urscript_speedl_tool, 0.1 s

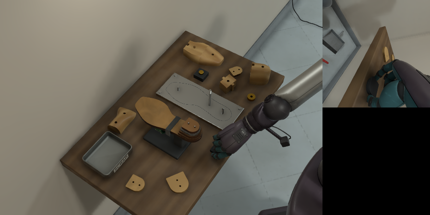R 123 1143 677, -44 83 34, -64 -3 -77, 21, tips 16 24 124, 18 75 126, 6 45 63, -10 43 56, -22 42 51. Camera 1158, -4 80 59, 100 5 0

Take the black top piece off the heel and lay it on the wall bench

speedl(in_tool([-0.054, 0.009, -0.085, 0.00, 0.00, 0.00]), a=5)
rq_move(138)
set_thumb([-0.001, -0.080, -0.001])
set_index([-0.008, 0.078, -0.001])
set_middle([0.000, 0.000, 0.040])
set_ring([0.000, -0.010, 0.030])
set_little([0.010, -0.010, 0.040])
